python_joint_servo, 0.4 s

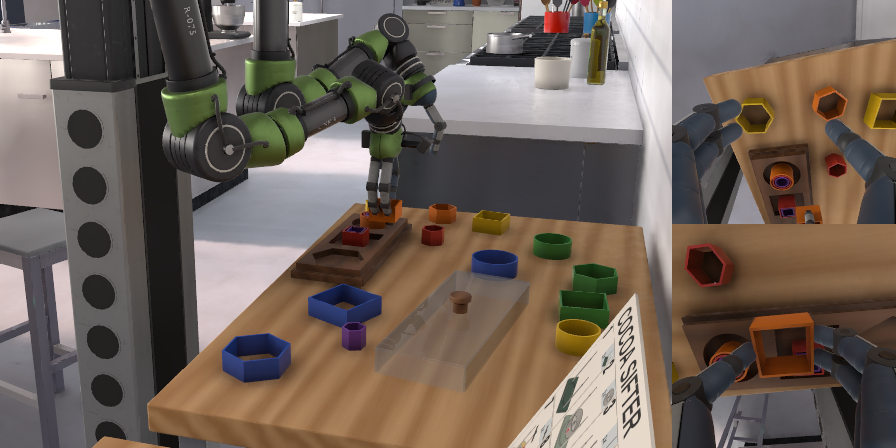R joints -58 4 101 20 -70 149, 298 196 916, 1 1 -100, -3 -100 -1, 45, tips 0 -31 145, 12 31 146, -12 31 147. L joints 62 -9 125 40 -102 116, 291 471 970, 0 0 -100, 96 -26 0, 74, tips 0 46 146, 12 -45 147, -12 -45 147. Torso joints 715. Base. Camera 653 -1268 1336, -28 91 -29, 96 30 0
right.servo_j([-1.015, 0.070, 1.767, 0.350, -1.220, 2.595])
right.gripper.move(0.045)
right.move_thumb(0.000, -0.031, 0.145)
right.move_index(0.012, 0.031, 0.146)
right.move_middle(-0.012, 0.031, 0.147)
left.servo_j([1.085, -0.162, 2.176, 0.697, -1.772, 2.021])
left.gripper.move(0.074)
left.move_thumb(0.000, 0.046, 0.146)
left.move_index(0.012, -0.045, 0.147)
left.move_middle(-0.012, -0.045, 0.147)
torso.move(0.715)
base.move(0.000, 0.000, 0.000)

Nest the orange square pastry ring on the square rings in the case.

right.servo_j([-1.085, -0.056, 1.878, 0.314, -1.191, 2.663])
right.gripper.move(0.030)
right.move_thumb(0.000, -0.021, 0.143)
right.move_index(0.012, 0.022, 0.145)
right.move_middle(-0.012, 0.022, 0.145)
left.servo_j([1.084, -0.161, 2.175, 0.697, -1.771, 2.021])
